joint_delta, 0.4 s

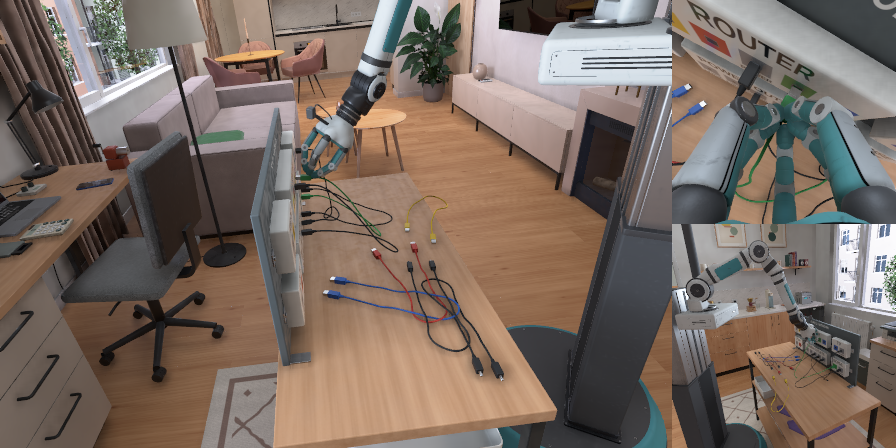R joints -17 56 102 -54 -26 156, 653 276 1031, 44 50 -74, 27 -86 -43, 8, tips 0 -11 145, 11 -4 145, 6 9 145, -7 11 146, -12 -5 146. Torso joints 943. Base. Camera 108 1088 1410, 45 -75 -48, -88 -47 -9

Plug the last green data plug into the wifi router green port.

R498503491493504509492t500501499i499500499m499499499r502496498l503502498 B500500500
